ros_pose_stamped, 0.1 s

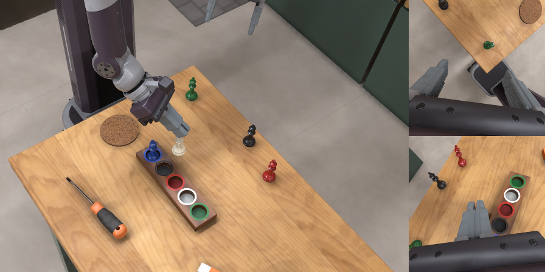R 538 -166 132, 59 38 -71, 54 -84 0, 3. L 399 73 224, 11 -29 -95, -77 -63 11, 94. Camera 1082 -602 1084, -43 40 -81, 60 79 7
right_pose: {position: {x: 0.5384, y: -0.1664, z: 0.1318}, orientation: {x: -0.887, y: -0.263, z: -0.364, w: 0.106}}
right_gripper: {position: 0.0031}
left_pose: {position: {x: 0.3992, y: 0.0734, z: 0.2238}, orientation: {x: 0.895, y: -0.417, z: 0.111, w: 0.110}}
left_gripper: {position: 0.0940}

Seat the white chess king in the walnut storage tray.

right_pose: {position: {x: 0.5796, y: -0.1847, z: 0.1368}, orientation: {x: -0.885, y: -0.268, z: -0.365, w: 0.105}}
right_gripper: {position: 0.0000}
left_pose: {position: {x: 0.3993, y: 0.0734, z: 0.2238}, orientation: {x: 0.895, y: -0.417, z: 0.112, w: 0.110}}
